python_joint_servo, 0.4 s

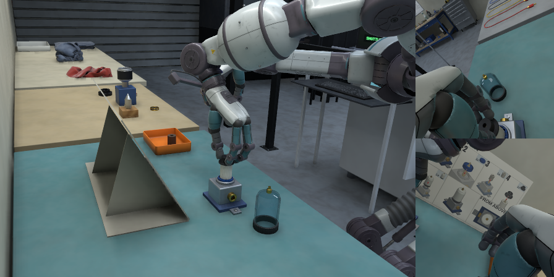R joints 121 42 -68 116 62 -90 59, 733 -79 995, 1 0 -100, 99 17 1, 47, tips 22 25 153, 34 92 155, 9 91 155. L joints 158 18 -136 81 124 -102 173, 774 185 933, 1 0 -100, 65 -76 0, 20, tips 21 -37 153, 34 -75 155, 9 -80 155. Torso joints 283. Camera 966 1044 1293, -15 -93 -34, -99 15 4
right.servo_j([2.118, 0.741, -1.184, 2.033, 1.086, -1.578, 1.024])
right.gripper.move(0.047)
right.move_thumb(0.022, 0.025, 0.153)
right.move_index(0.034, 0.092, 0.155)
right.move_middle(0.009, 0.091, 0.155)
left.servo_j([2.760, 0.314, -2.374, 1.410, 2.168, -1.787, 3.017])
left.gripper.move(0.020)
left.move_thumb(0.021, -0.037, 0.153)
left.move_index(0.034, -0.075, 0.155)
left.move_middle(0.009, -0.080, 0.155)
torso.move(0.283)

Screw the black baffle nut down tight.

right.servo_j([2.119, 0.739, -1.184, 2.033, 1.086, -1.579, 1.025])
right.move_thumb(0.022, 0.024, 0.153)
left.servo_j([2.770, 0.347, -2.329, 1.507, 1.999, -1.760, 2.839])
left.gripper.move(0.005)
left.move_thumb(0.023, -0.053, 0.149)
left.move_index(0.032, -0.066, 0.153)
left.move_middle(0.009, -0.071, 0.152)
